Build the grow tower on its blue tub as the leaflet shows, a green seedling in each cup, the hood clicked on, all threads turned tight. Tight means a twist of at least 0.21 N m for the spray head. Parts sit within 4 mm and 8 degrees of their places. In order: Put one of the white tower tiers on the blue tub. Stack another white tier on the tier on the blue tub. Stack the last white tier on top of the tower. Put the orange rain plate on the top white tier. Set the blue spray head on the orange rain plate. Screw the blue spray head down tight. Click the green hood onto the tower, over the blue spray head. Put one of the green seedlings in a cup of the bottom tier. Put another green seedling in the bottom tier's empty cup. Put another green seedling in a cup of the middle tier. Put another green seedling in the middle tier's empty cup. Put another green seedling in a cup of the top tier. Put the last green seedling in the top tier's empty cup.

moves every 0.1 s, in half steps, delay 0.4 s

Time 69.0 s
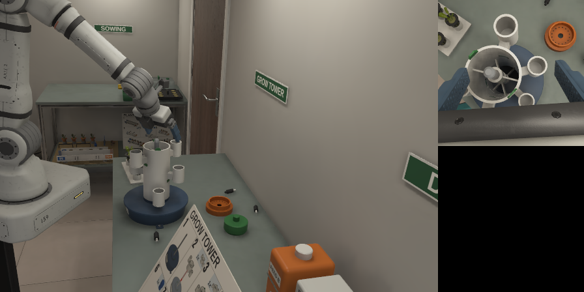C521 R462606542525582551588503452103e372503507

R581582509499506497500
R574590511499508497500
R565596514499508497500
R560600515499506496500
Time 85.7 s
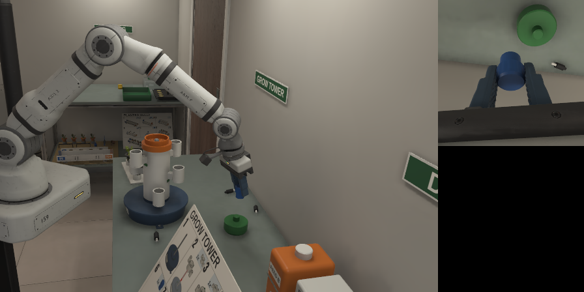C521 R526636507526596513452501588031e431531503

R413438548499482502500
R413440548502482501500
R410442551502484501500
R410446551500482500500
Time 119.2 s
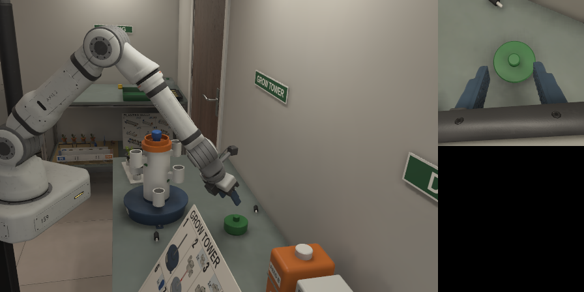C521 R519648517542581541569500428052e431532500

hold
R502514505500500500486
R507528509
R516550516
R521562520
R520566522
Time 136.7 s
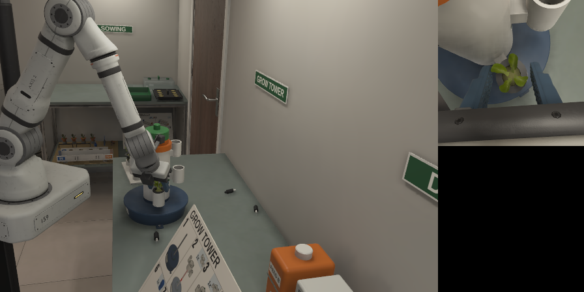C521 R460647528516584552596500471045e408515502

R497484490
R492466480
R484444467499500502500
R472428458499502504500
R452422456496504511500
R429422460494506517500
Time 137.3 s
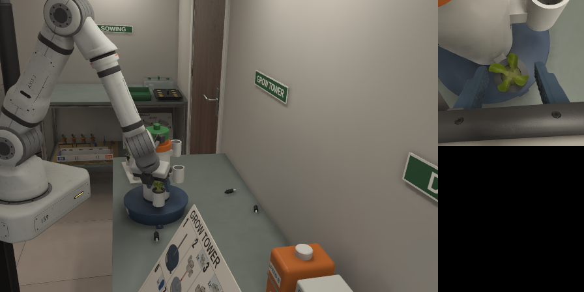C521 R460646528516584552596500471055e407514502

R415422477492508523500
R406424497492508523500
R404430519492506523500
R406436539494506523503
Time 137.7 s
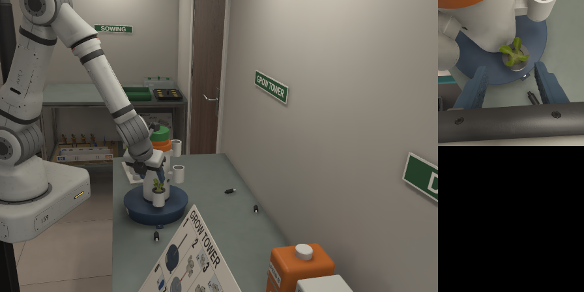C521 R455633520514585551595502469055e392508501

R414450563495506521500
R425462582497506520500
R437478601500504517500
R449488609502502513500
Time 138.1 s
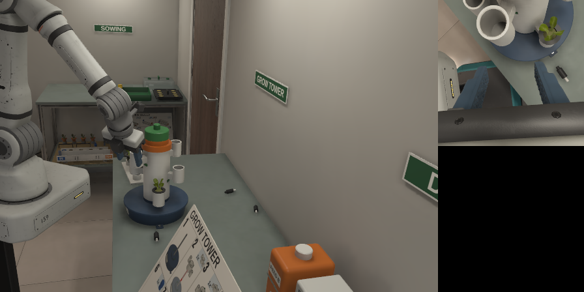C521 R437618518504589546592514464055e367503505

R457500616503504510500
R465506619504506508500
R475518620505508504503
R487528621506510502500
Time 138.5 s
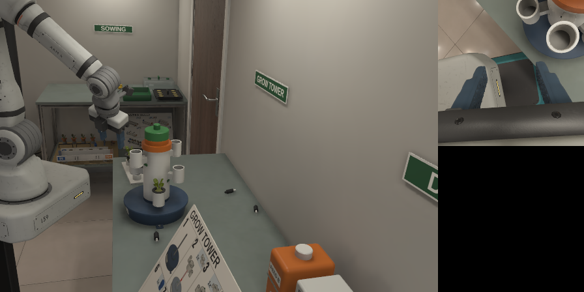C521 R422609533494590543588525459058e349504506

R495540617508514496500
R498548616510518491500
R499552612507520486500
R501554611504524482500
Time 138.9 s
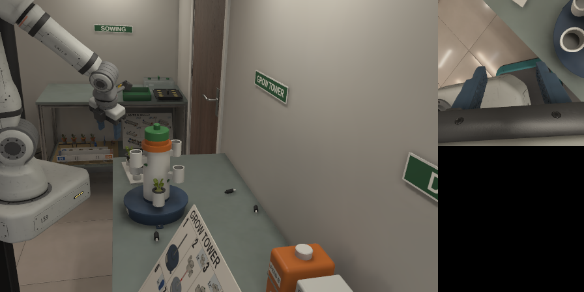C521 R415611556492589544585529456059e350503502

R505556608501528479500
R505560601498530476500
R504564597494532475500
R506568593493534476500
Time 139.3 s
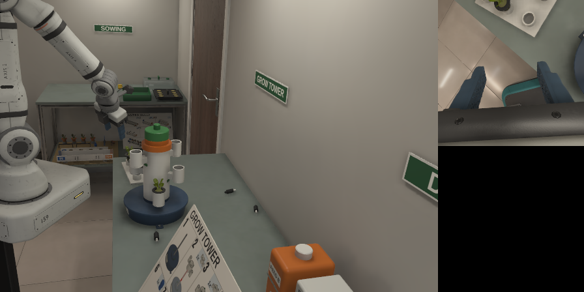C521 R414620578501588548581527448061e362503508

R505566589495532477500
R502560579497530480500
R498544561497524484500
R497530539497516490500
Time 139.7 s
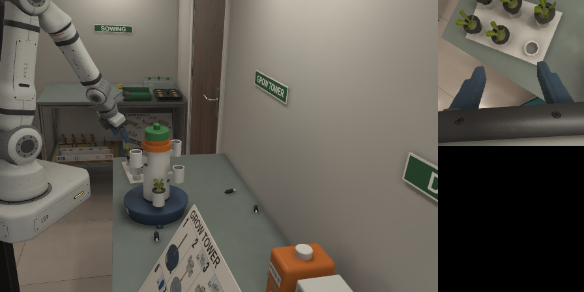C521 R415632598524587543573514432061e373505526

R498514518498508495500
hold
hold
hold
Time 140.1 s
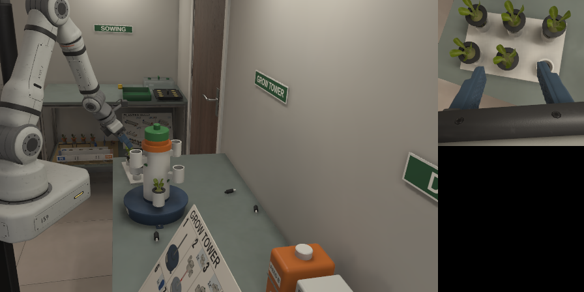C521 R416644614544584533558502419061e375514550

R506514502500500500496
R511530506
R517552512
R520564515
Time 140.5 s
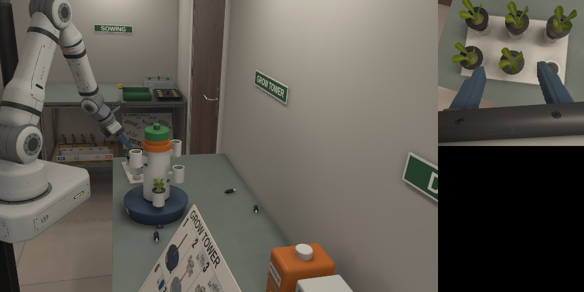C521 R416646616547583530555500417061e375516554

R521566514
R518558510
R514542509
R509530505
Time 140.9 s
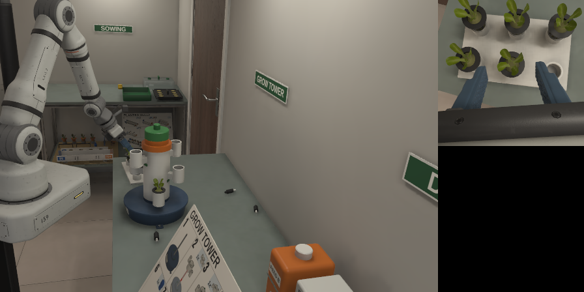C521 R417651617547583530555499417057e377519559

R506516502
R502504501
hold
hold
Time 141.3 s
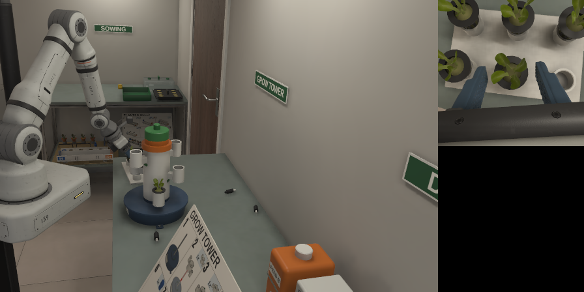C521 R421663620547583530555500417057e382527569

hold
R500500500500500500479
hold
hold
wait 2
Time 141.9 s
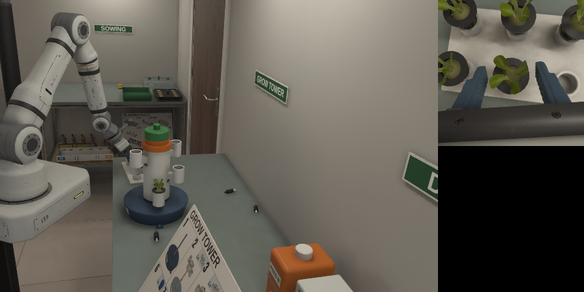C521 R422665620547583530555500417057e383529570

hold
R500490500
R500472500
R502450494502502501500
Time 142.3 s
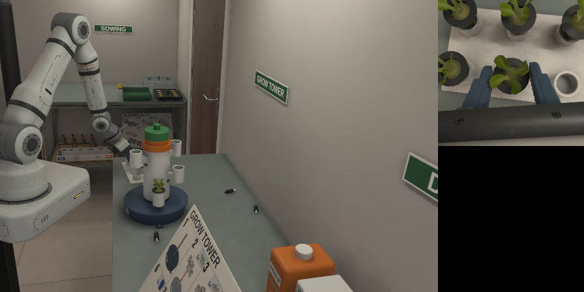C521 R422665620547583530555500417043e383529570

R507434487502508501500
R514438473500518500500
R523456459500530500500
R529472449500538500500
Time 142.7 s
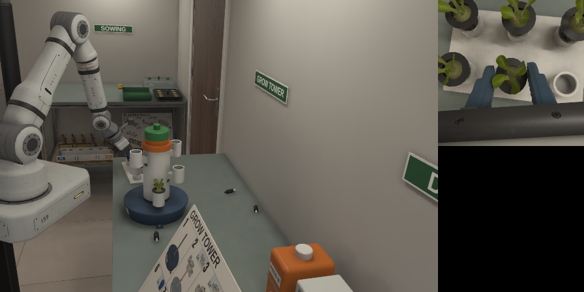C521 R422663620547583530555500417037e382528569

R532478445500540500500
R531478443500542500500
R531478443498542499500
R530478445498542499500
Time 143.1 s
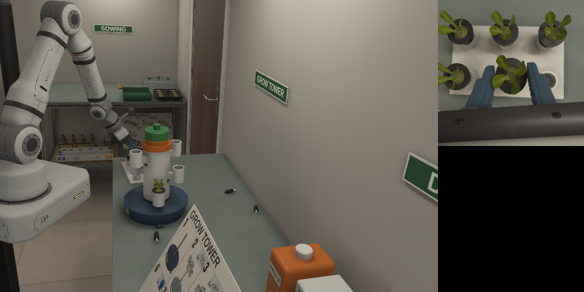C521 R424651615550583526545500411037e380520559

R527478446500542500500
R527476446500542500500
R527474446500542500500
R529474447498540499500
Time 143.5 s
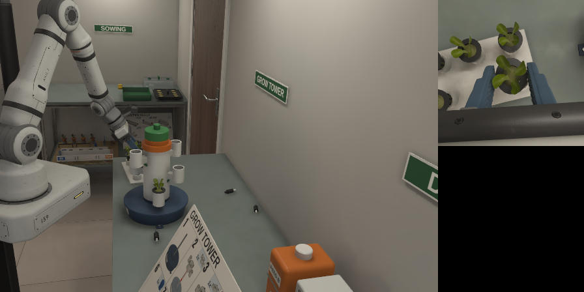C521 R430647604555583511518500402037e380517555

R527474448500540500500
R527474448500542500500
R525474447500542500500
R526474450498540499500
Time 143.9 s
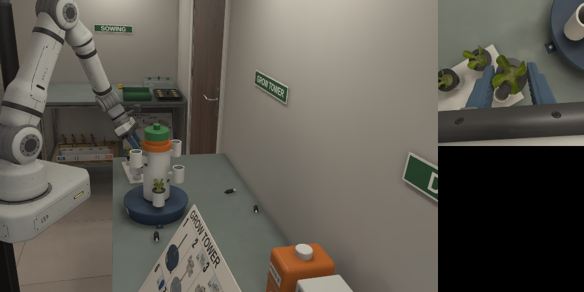C521 R435643594556583496493500400037e381515550

R523474453498538499500
R518478460498532499500
R514484471500524500500
R508492484500514500500
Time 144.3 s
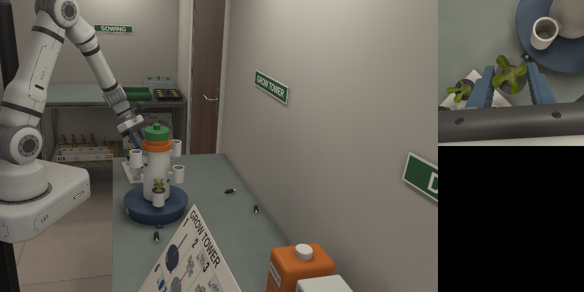C521 R441637583551583479461500408037e383514546

R503496492
hold
hold
hold
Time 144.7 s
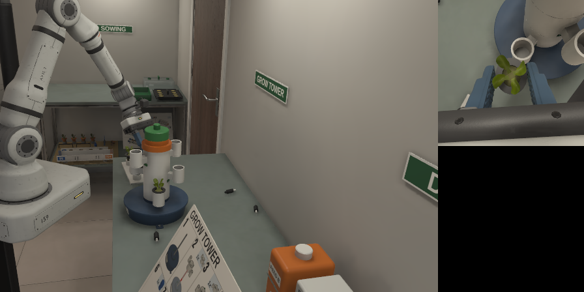C521 R445633575546583468443500418037e385513543

R509502486
R521504471
R530510456
R534516452
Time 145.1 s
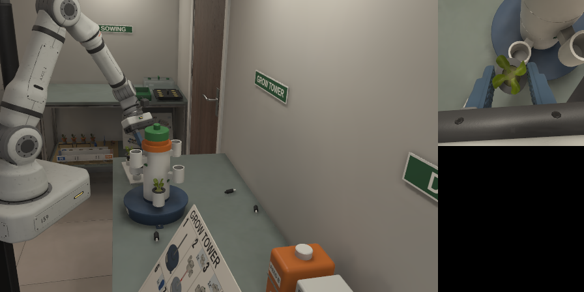C521 R445632574545583466440500420037e385513543

R525528466
R512540483
R503548497
R500548500
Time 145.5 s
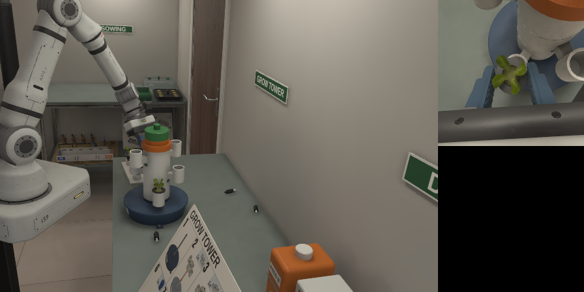C521 R449634568544583466440500420037e387513541

R498540499
R498530499
R499514502
hold
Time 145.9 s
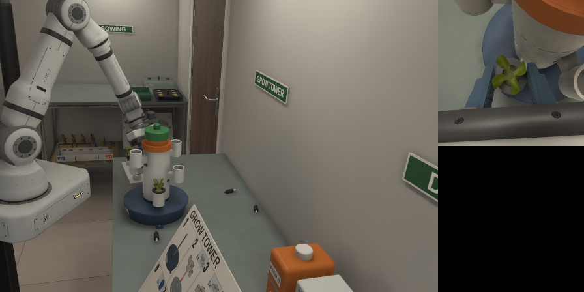C521 R452642564544583466440500420037e392515543

hold
R500500500
hold
R500500500500500500518
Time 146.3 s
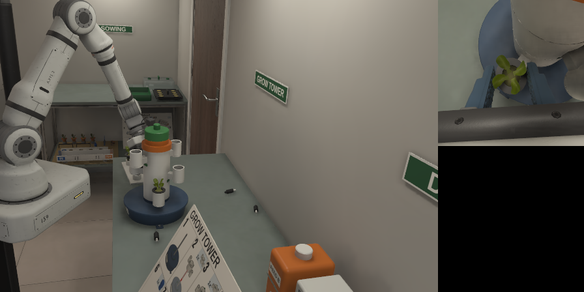C521 R452647564545583466440500420037e395518547

hold
hold
hold
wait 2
R497492503
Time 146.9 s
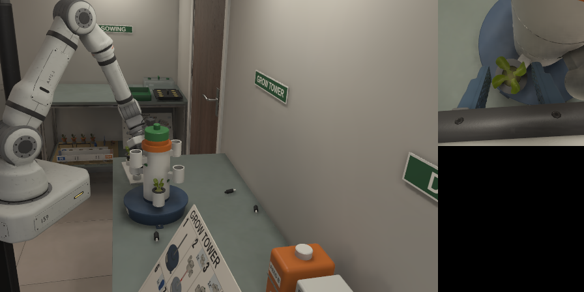C521 R452647564545583466440500420053e395518547

R488478509
R474460520500498500500
R460446537500492500500
R452454553500482500500
R450476565500470500500
R451498572500462500500
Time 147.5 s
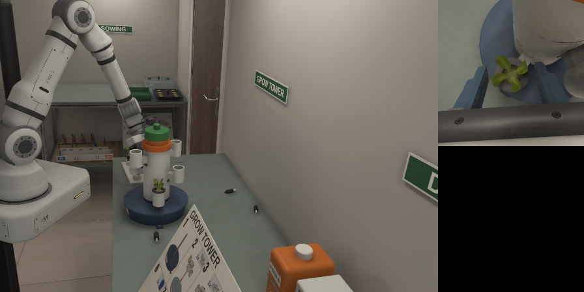C521 R451646565545583466440500420055e393517547

R455508575500458500500
R457512574500458500503
R459512575500458500500
R458512577500460500504
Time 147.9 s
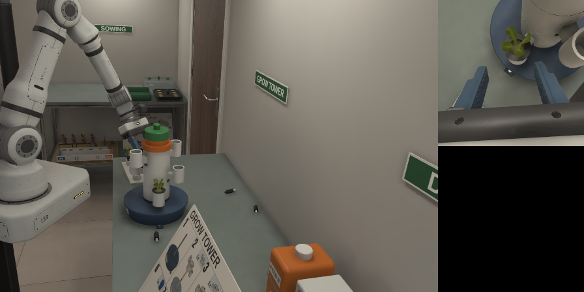C521 R442637574548583471450500414055e384513544

R458510577502460501500
R459512575502458501500
R459512575502458501500
R456512576500458500503
